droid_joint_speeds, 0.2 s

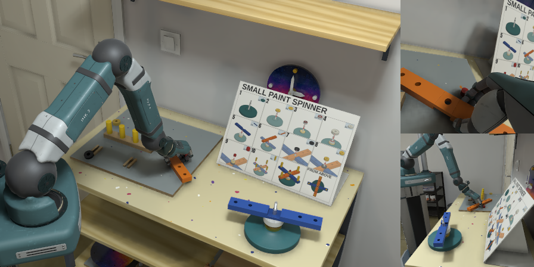R joints -38 51 111 -24 34, 491 378 32, -8 36 -93, 98 20 -1, 30, tips 15 25 124, 21 69 125, 4 70 125. Torso joints 741. Camera 171 -995 1135, 23 78 -57, 96 -27 2

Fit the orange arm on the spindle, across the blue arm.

[0.00, 0.00, 0.00, 0.00, 0.00, 0.84, 0.000, 0.000, 0.000, 0.001, -0.008, -0.002, 0.004, -0.007, -0.002, 0.000]
